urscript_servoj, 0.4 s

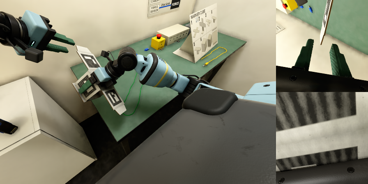R joints 74 34 -38 109 70 -66 36, 565 -82 879, 36 72 -60, 37 -70 -61, 92. L joints 118 14 -65 78 -98 61 -132, 640 -80 1041, 35 -70 -62, 36 72 -60, 32. Torso joints 336. Base. Camera 197 -48 1231, 50 -39 -77, -62 -78 0
servoj([1.2999, 0.5957, -0.6546, 1.9095, 1.2199, -1.1591, 0.6247]) # right
rq_move(41) # right
servoj([2.0610, 0.2382, -1.1402, 1.3653, -1.7073, 1.0632, -2.2954]) # left
rq_move(182) # left
set_torso([0.336])
set_base([0.000, 0.000, 0.0000])

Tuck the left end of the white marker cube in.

servoj([1.2995, 0.5961, -0.6540, 1.9097, 1.2212, -1.1587, 0.6238]) # right
rq_move(58) # right
servoj([2.0324, 0.1368, -1.1671, 1.2301, -1.7385, 1.0068, -2.2957]) # left
rq_move(200) # left
set_base([0.000, 0.000, 0.0001])
